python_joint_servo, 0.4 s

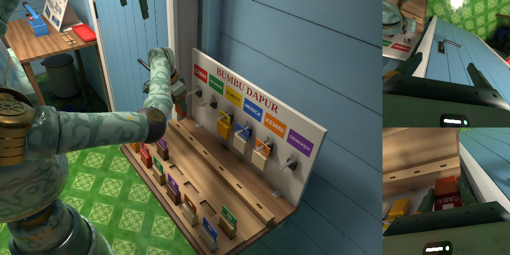R joints 70 4 -66 70 79 -110 92, 579 -12 133, 31 -1 -95, 0 100 -1, 55. L joints 131 25 -104 79 150 -122 102, 522 165 445, 18 14 -97, -16 98 11, 110. Torso joints 381. Base. Camera 98 -777 780, 44 63 -64, 82 -57 0
right.servo_j([1.218, 0.078, -1.156, 1.225, 1.375, -1.918, 1.597])
right.gripper.move(0.055)
left.servo_j([2.291, 0.429, -1.807, 1.383, 2.624, -2.133, 1.779])
left.gripper.move(0.110)
torso.move(0.381)
base.move(0.000, 0.000, 0.000)

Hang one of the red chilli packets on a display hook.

right.servo_j([1.222, 0.072, -1.150, 1.196, 1.357, -1.888, 1.563])
right.gripper.move(0.047)
